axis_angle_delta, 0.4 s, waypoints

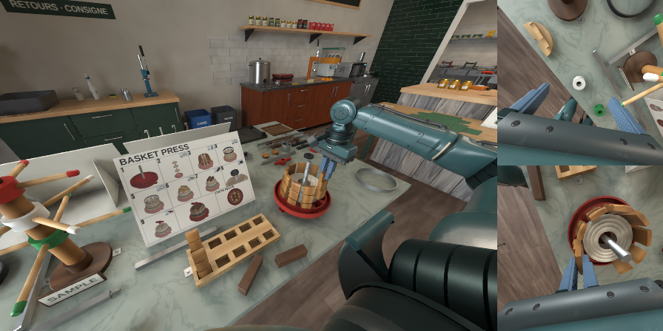R 353 -489 195, -1 -1 -100, 100 0 -1, 11. L 339 399 254, 0 0 -100, 68 -74 0, 110. Base. Camera 105 -45 530, 71 -42 -57, -51 -86 0

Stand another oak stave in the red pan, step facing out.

right position: -0.1 0.0 -2.8; rotation: 0.04 -0.27 -0.96 0.6; gripper: 0.0
left position: 0.0 0.0 0.0
base: 0.0 0.0 0.0
